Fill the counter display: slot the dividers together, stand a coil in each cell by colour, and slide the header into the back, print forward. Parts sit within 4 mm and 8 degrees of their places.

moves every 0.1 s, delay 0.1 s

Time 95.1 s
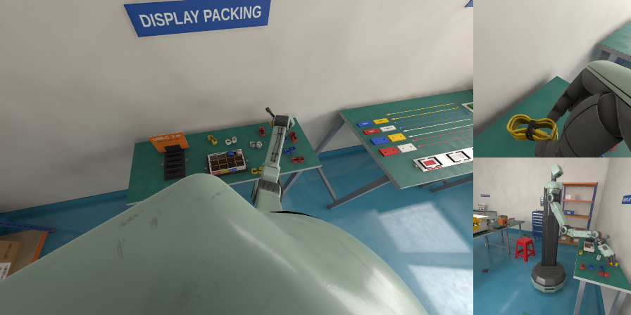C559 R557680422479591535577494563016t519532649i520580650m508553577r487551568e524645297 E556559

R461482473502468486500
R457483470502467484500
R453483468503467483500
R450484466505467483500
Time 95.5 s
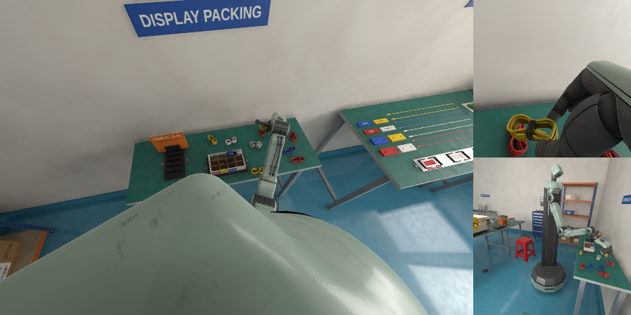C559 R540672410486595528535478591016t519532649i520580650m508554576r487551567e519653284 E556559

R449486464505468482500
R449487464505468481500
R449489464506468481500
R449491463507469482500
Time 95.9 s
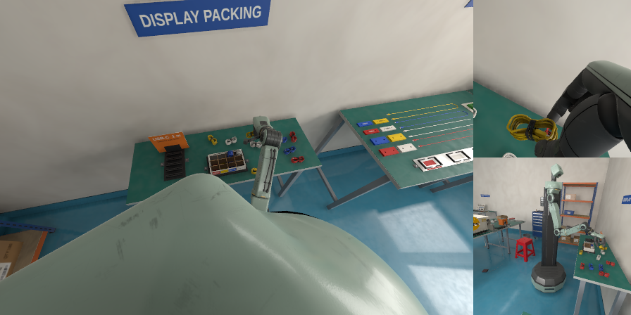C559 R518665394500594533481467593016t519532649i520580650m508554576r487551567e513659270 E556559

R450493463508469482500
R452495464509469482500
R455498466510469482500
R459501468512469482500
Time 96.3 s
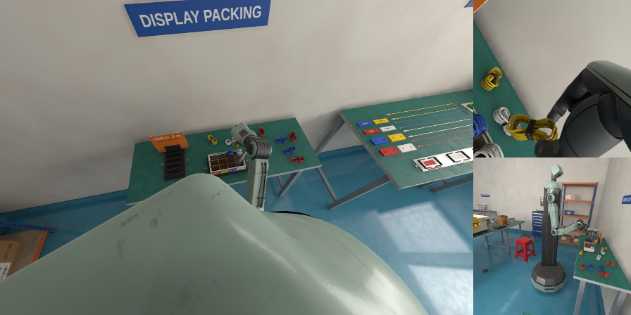C559 R497662378508587549432469567016t519532649i520580650m508554576r487551567e509661257 E556559

R464504472514471484500
R470506476515473486500
R478509481517476487500
R484510485517478489500
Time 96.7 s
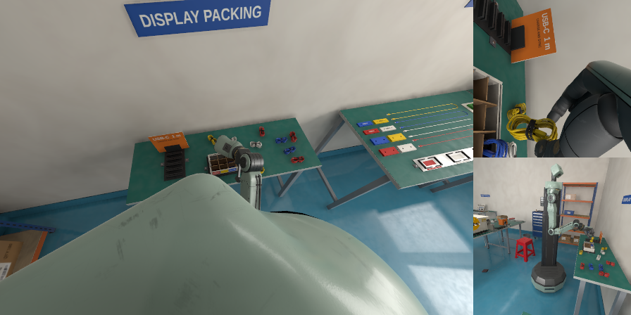C559 R482663367503571570405480525016t520532649i520580650m508554576r487551567e508662244 E556559

R489512489517481490500
R494513493518483491500
R497515496516486493500
R499517498512491495500
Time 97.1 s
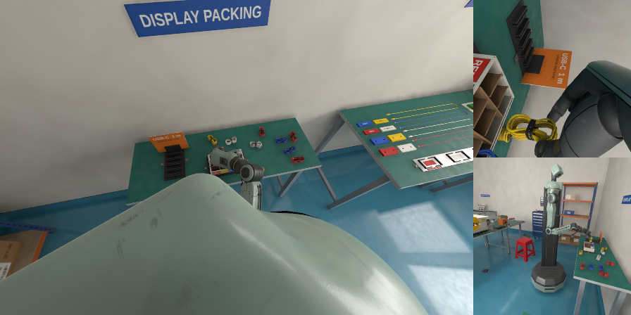C559 R477667363491550586401492494016t520532649i520580650m508554576r487551567e508662236 E556559

R500514499507495497500
R501506500
hold
R500500500
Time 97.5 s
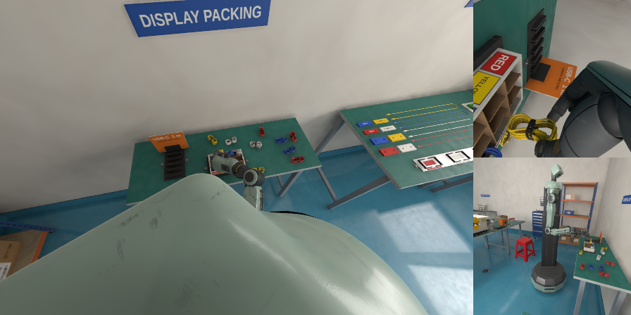C559 R477671363486542590401496487016t520532649i520580650m508554576r487551567e508662235 E556559

hold
R499502502
R497506507501501501500
R497508508502502501500
R499507504501501501500
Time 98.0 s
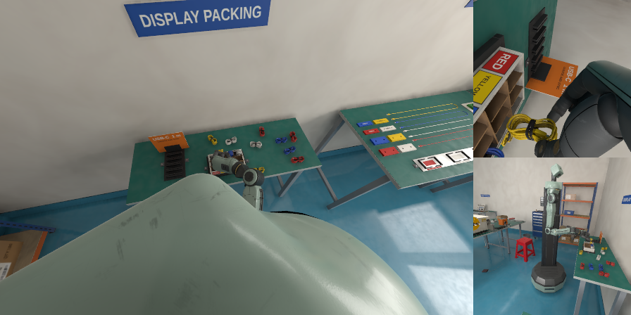C559 R476673365487542590401496488016t520532649i520580650m508554576r487551567e508662236 E556559

R501505498
R502503492
R501502493498500499500
R499504501495500499500
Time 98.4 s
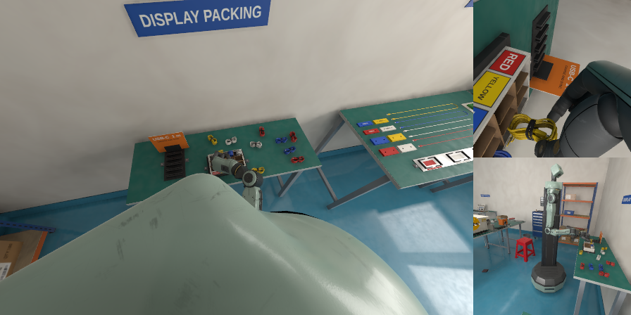C559 R477675364487541590401495488016t520532649i520580650m508554576r487551567e508662234 E556559

R498510509489500498500
R498516515483500496500
R498517513485500497500
R499515506
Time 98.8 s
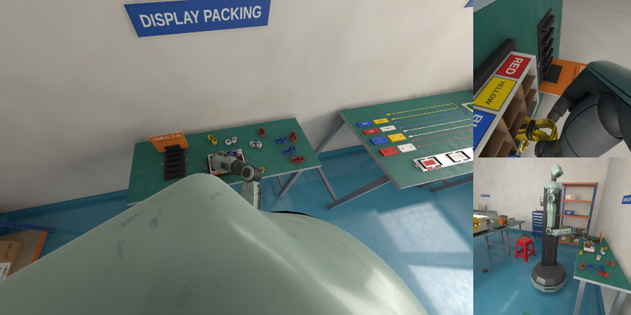C559 R476681368489557581401497489016t520532649i520580650m508554576r487551567e508662245 E556559

R500510500
hold
hold
hold
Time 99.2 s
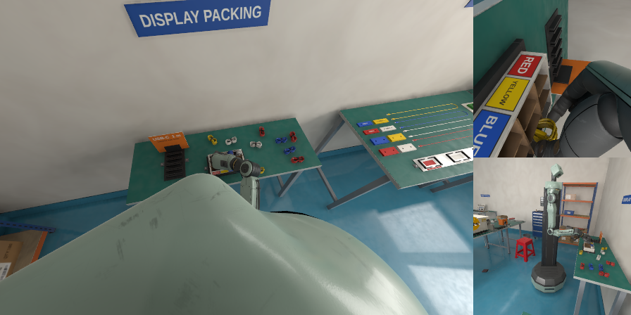C559 R476684368489560579401497489016t520532649i520580650m508554576r487551567e508662245 E556559

Rt501507499i501493499r500501500
Rt500502500i500498500r500501500
Rt500499500i500501500r500499500
Rr500499500
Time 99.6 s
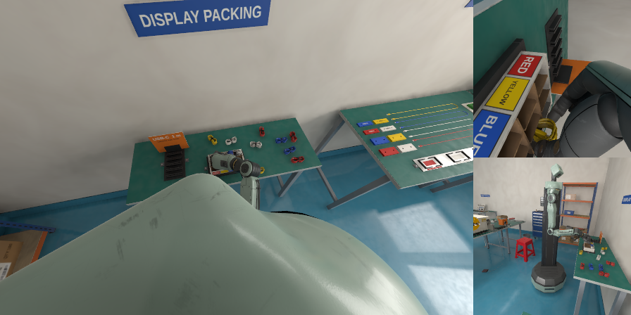C559 R476684368489560579401497489017t519531649i520580651m508554576r487552567e509662245 E556559

Rt500499500
Rt500499500i500501500
Rt500497500i499502500
hold
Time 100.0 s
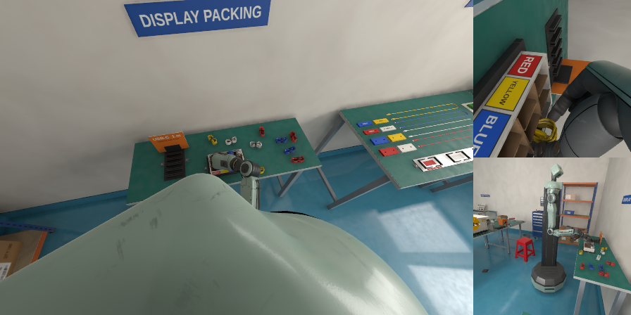C559 R476684368489560579401497489020t519529649i520582651m508554576r487551567e509662245 E556559

Rt500499500i500502500m500499503r500499502
Rt500501500m500499507r500499506
Rm500498509r500497508
R501498500i500500499m500500507r500498508
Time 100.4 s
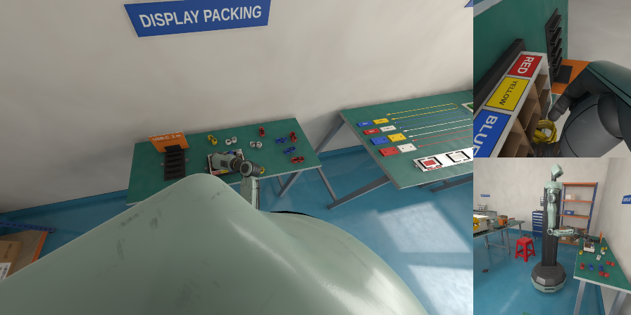C559 R476684368489560579401497489020t519528649i520584651m508552582r487549573e509662245 E556559

R501495500m500500503r500499506
R502494501i500499500m499500503r500501504
R502494501m499500503
R502493500
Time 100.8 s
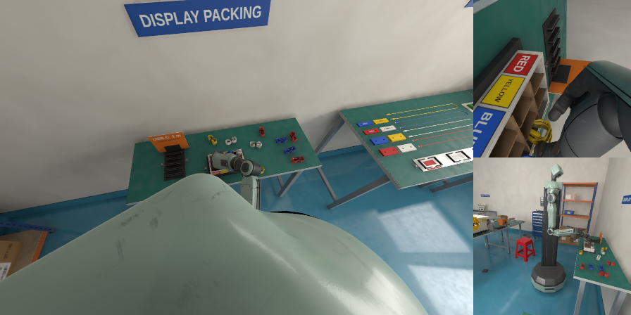C559 R476682368489560579401497489020t519529649i520584650m508552587r487548579e509662246 E556559

R502492500499500499500m500501502r500500501
R505487501499500498500m500501502
R511481504500500497500
R524483514502500492500
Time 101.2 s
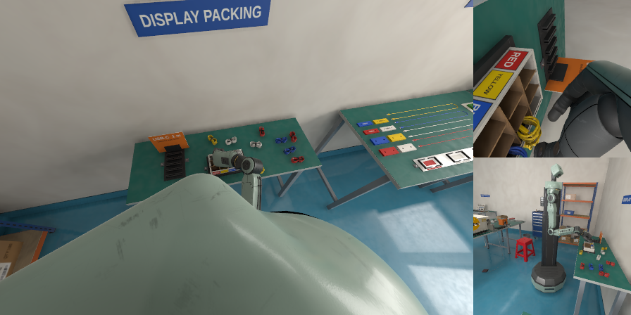C559 R479676369491561579401500489020t519529649i520584650m508552589r487548580e509662249 E556559

R537488525504499487500i500500499
R543494532505499485500t500497500i499503500
R544498536505499487500
R543501537503500490500
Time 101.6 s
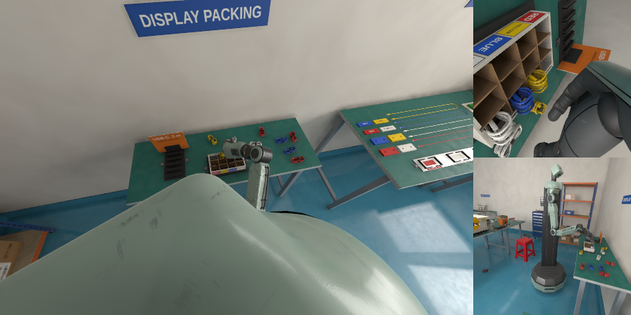C559 R497673383501556583403520488023t519527649i520586650m508553590r487548580e512660262 E556559

R543502538502501493500
R543503538500501497500
R542503538497502501500
R540504536494503505500
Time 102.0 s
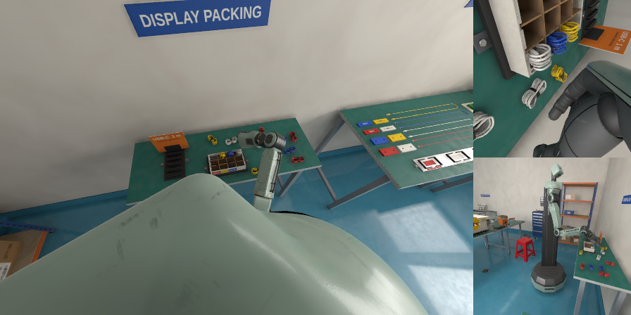C559 R517674400505556583404525489025t519526649i519586650m508553590r487548580e519655280 E556559

R538504535493504507500
R534504531492504508500
R530504526492504509500
R527504523492504510500
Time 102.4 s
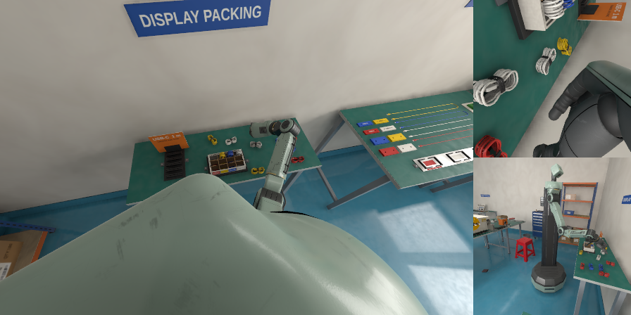C559 R532677414501566576401511492025t519526649i519586650m508553590r487548580e530644297 E556559

R522507517493504509500
R517512511494503506500
R509511505497502503500
R503504501499501501500
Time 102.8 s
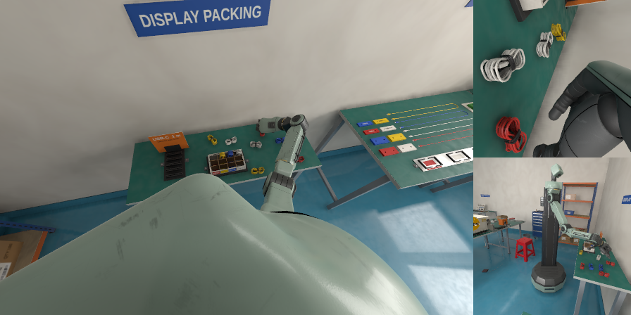C559 R539681419497572570400500495025t519526649i519586650m508553590r487548580e536636306 E556559

hold
R500499500
R500500500
R500508500
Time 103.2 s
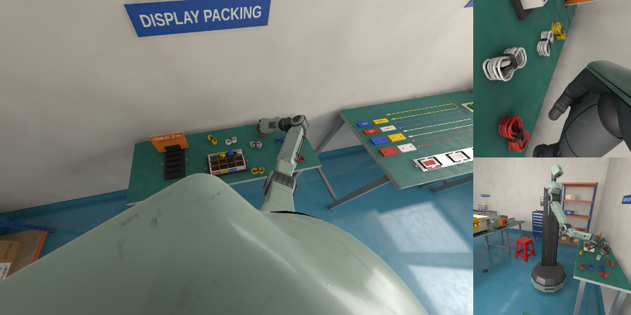C559 R539681419497572569400500496025t519526649i519586650m508553590r487548580e537636306 E556559

R500519500
R501524500
R501523500
R500519500
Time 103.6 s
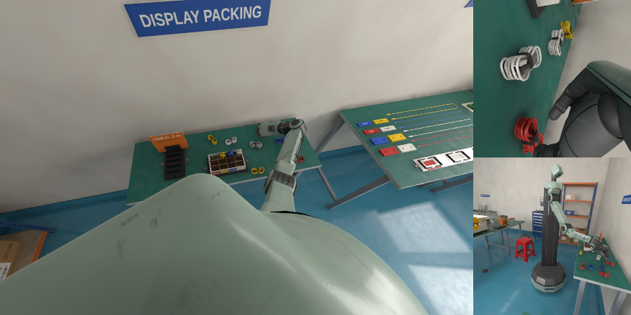C559 R540691419497572569400500496025t519526649i519586650m508553590r487548580e537635307 E556559

R500515500t500503500i500497500
R500510500t500506500i501494500
R500505499t500507500i501493500
R500502500t500506500i501493500
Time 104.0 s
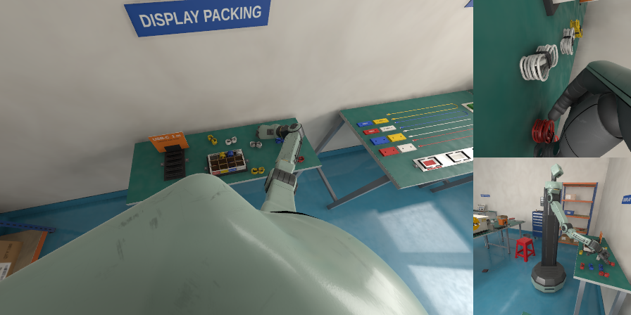C559 R540695419497572569400500495017t519531649i520581651m508553590r487548580e537634308 E556559

Rt500506500i500493500
Rt500503499i500496499
Rt501506498i501493498m500500498r500500498
Rt501509497i501491497m500499496r500500496
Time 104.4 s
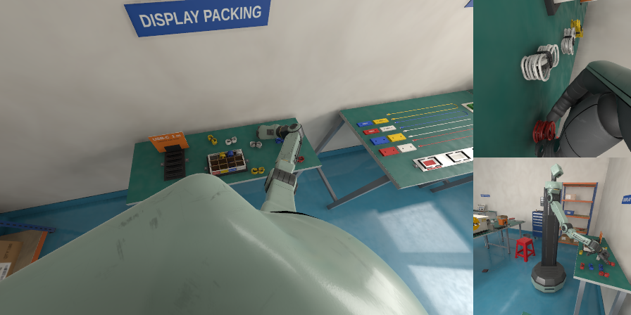C559 R540696419497572569400500496015t519532649i520579651m508553590r487549580e537634308 E556559

hold
Rt501510498i501491498m500500496r500500496
R499492496500501500500m500500496r500500497
R498482491500503500500m500500496r500500497
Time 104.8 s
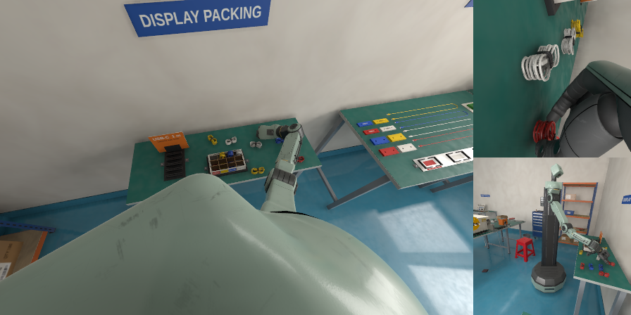C559 R539694419498572569400500496014t519533649i520578650m508552584r487549574e537635307 E556559

R497479485499504499500m500500496r500500497
R495481480498505499500
R494485478498507499500m500500496r500501497
R494487477498508499500
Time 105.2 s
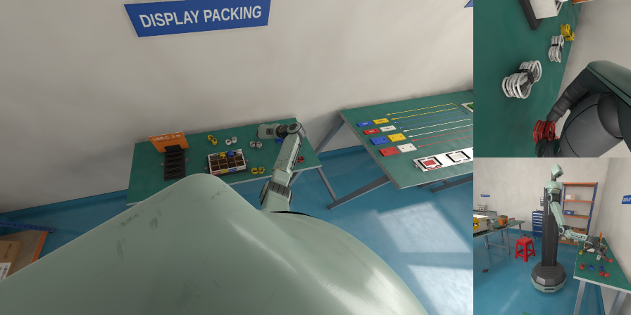C559 R538686411505574567400502505014t519533649i520579650m508552580r487549571e532645296 E556559

R493488473498508498500m500500497r500501497
R491491468498509498500m500501498r500501498
R490493465499511499500
R489497461500512499500m500501498r499502499
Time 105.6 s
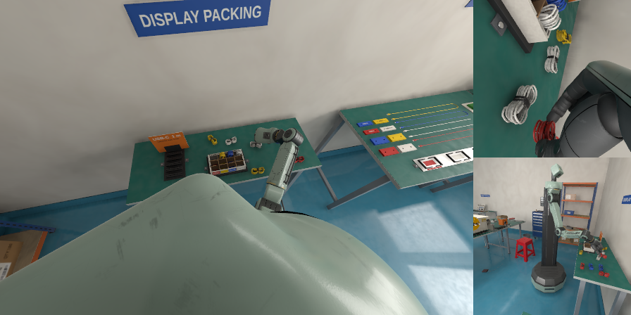C559 R535682397516575564402505520014t519533649i520579650m508553577r487550568e524654281 E556559

R488503456501512500500
R487510457503513501500
R487519463504516502500
R488526472504518502500
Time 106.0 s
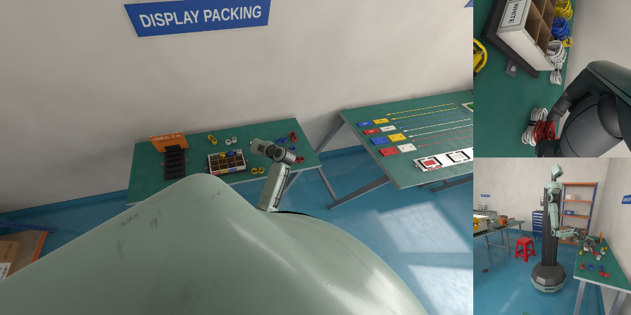C559 R530686378529573562409502540014t519533649i520579650m508554575r486552568e513661257 E556559

R491526485503515501500
R494523495502511500500
R498515500501506500500
R500507500500502500500t501507499i501493499
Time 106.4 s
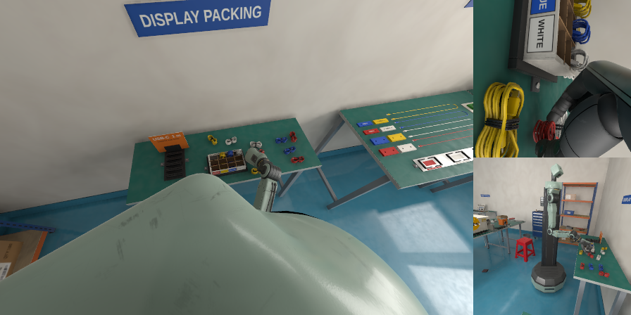C559 R528695374539572558417500556014t519533649i520579650m508554575r486552568e509662245 E556559

R500502500t500502500i500498500
Rt500499500i500501500
hold
Rt500499500
Rt500499500i500501500
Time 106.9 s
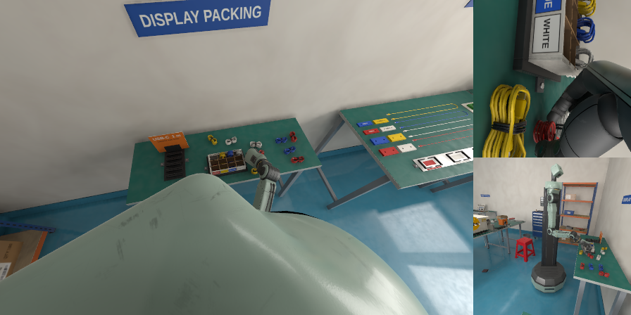C559 R528696374539572558417500556017t519531649i520580651m508554575r486552568e509662245 E556559

Rt500496500i499503500
Rt500493499i499507499m500499505r500498504
Rt500495500m500498508r501497507
Rt501498500m500499510r501497508
Ri500501500m500500507r500499507
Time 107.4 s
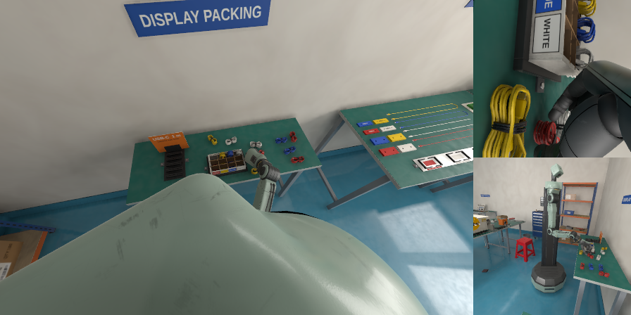C559 R528696374539572558417500556025t519525649i519587650m508552581r486549573e509662245 E556559

Rm500500503r500500505
R500498500499500501500m500500503
R501491502494500503500m500500503r500500502
R503484505488500507500
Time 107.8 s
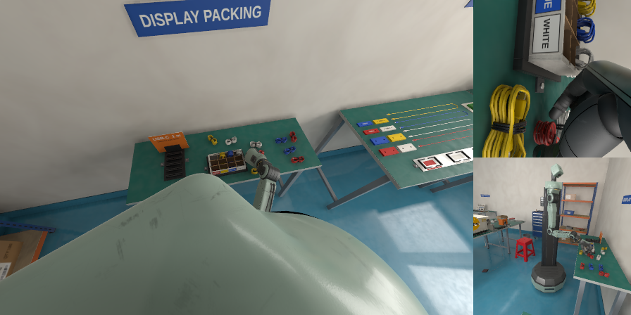C559 R528695374538573556417500556025t520526649i520587650m508552587r487549579e510662248 E556559

R507483510483501510500m500501502
R510484513479501512500
R512486515478501512500
R513490517478501512500
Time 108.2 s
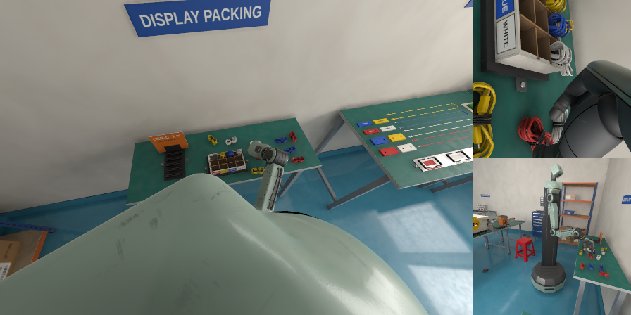C559 R530688378526590534418502556025t520526649i520587650m508552589r486549580e518658270 E556559

R513494518479501512500
R512497516481501512500
R509501512483501511500
R507503510484501509500
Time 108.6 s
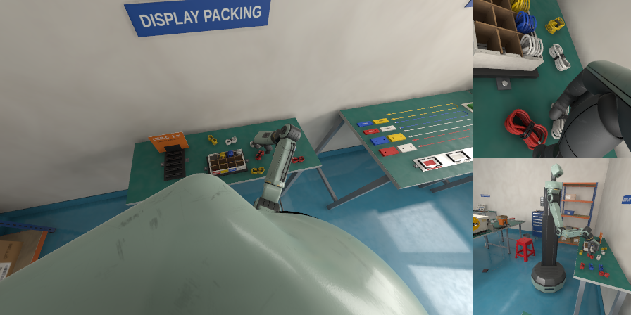C559 R535687383509599504418505556025t520526649i520587650m508553589r486549580e528647293 E556559

R506504510485501508500
R504506507486501508500
R501509504487501508500
R500510502488501507500
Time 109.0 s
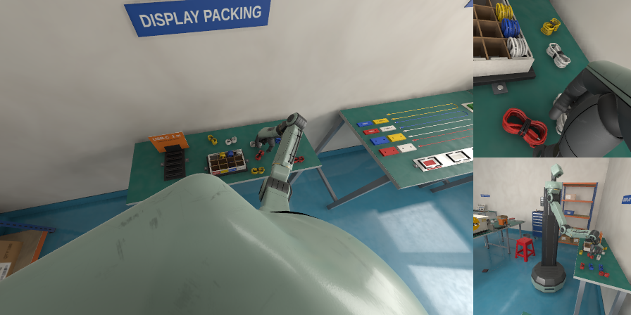C559 R536690386496598481417508556025t520526649i520587650m508553589r486549580e535636306 E556559

R499511501490500506500
R498512499493500504500t500501500
R498509497496501502500t500505500i500496500
R498506498i500495500
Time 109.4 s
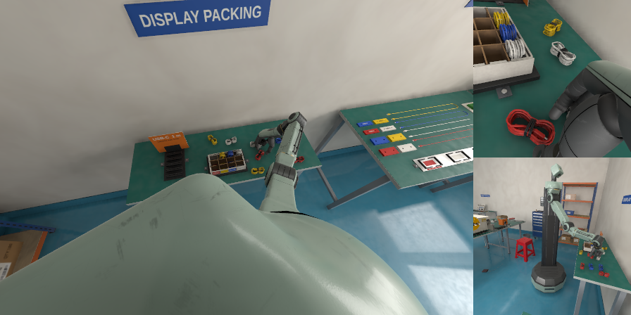C559 R536694385488594467417509555025t520526649i520587650m508553589r486549580e538629313 E556559

Rt500505500
Rt500504500i501495500
Rt500504500i501495500
Rt499500500i500499500
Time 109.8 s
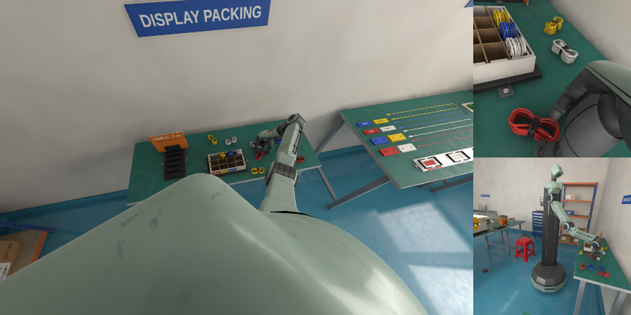C559 R535695385488594467417509556017t520531649i520582650m508553589r486549580e537629313 E556559

R500500499t500504499i500496499m500500499r500500499
Rt501508498i501493498m500499496r500500496
hold
R500489498504497500500t501508498i501492498m500500496r500500496
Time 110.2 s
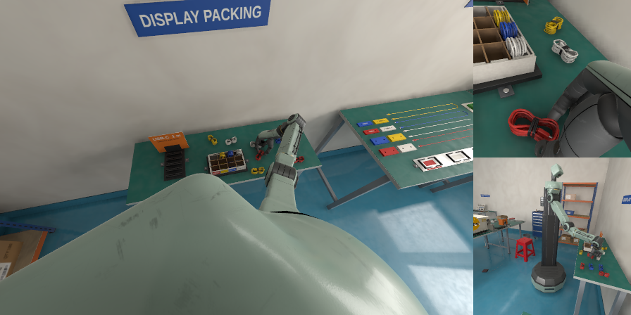C559 R535695385488594467417509556015t520532649i520581650m508552587r486549577e537630312 E556559

R500476496509495501500m500500496r500500497
R496472493513493502500m500500496r500500497
R491474491515491502500m500500496r500501497
R488476489516490503500
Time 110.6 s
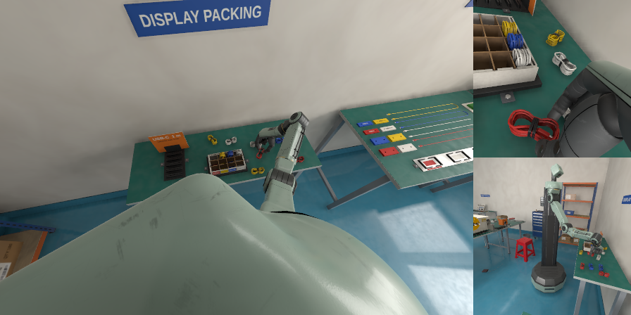C559 R534686384489598481413499549015t520533648i520581650m508552582r486549573e535638304 E556559

R486476489517490503500m500500496r500501497
R479476487520490503500
R471476485522489504500m500501497r500501497
R465476483523488504500
